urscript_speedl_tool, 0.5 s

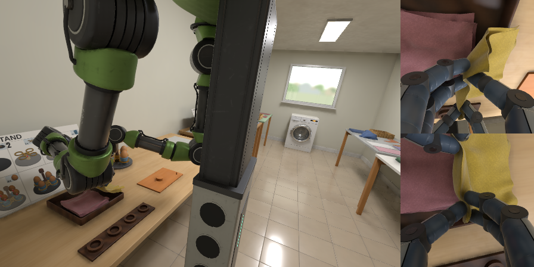R -370 462 730, -14 95 28, 45 -20 87, 0, tips 0 -8 145, 12 5 148, -12 7 146. L -446 464 763, 30 95 8, 37 -20 91, 0, tips 0 7 145, 12 -5 145, -12 -5 148. Base. Camera 1381, 3 26 97, 99 -11 0

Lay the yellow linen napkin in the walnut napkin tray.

speedl(in_tool([-0.010, -0.074, 0.025, -0.16, 0.01, -0.04]), a=5) # right
rq_move(255) # right
set_thumb([0.000, 0.000, 0.000]) # right
set_index([0.000, 0.000, 0.000]) # right
set_middle([0.000, 0.000, 0.000]) # right
speedl(in_tool([0.008, -0.073, 0.024, -0.16, -0.01, 0.03]), a=5) # left
rq_move(255) # left
set_thumb([0.000, 0.000, 0.000]) # left
set_index([0.000, 0.000, 0.000]) # left
set_middle([0.000, 0.000, 0.000]) # left
set_base([0.000, 0.000, 0.000])
